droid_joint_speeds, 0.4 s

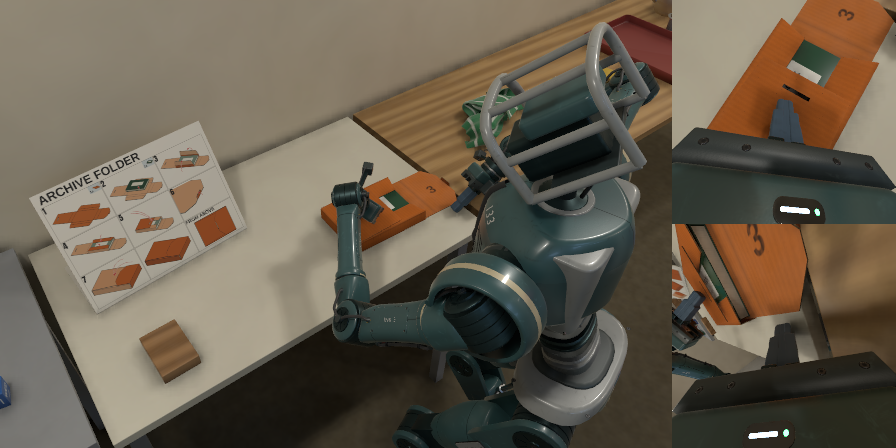R joints 21 96 -64 123 -50 18 14, 328 -297 15, 38 60 -71, -37 -60 -70, 0. L joints 46 3 -51 80 -127 69 -41, 501 -128 48, 17 -63 -76, -98 -1 -21, 0. Torso joints 340. Base. Camera -117 800 1098, 44 -56 -70, -81 -59 -3

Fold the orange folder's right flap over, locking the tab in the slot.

[0.00, -0.05, 0.06, -0.06, -0.08, 0.04, 0.11, 1.00, 0.00, 0.00, 0.00, 0.01, 0.00, 0.01, 0.01, 1.00, 0.000, 0.000, 0.000, 0.000]
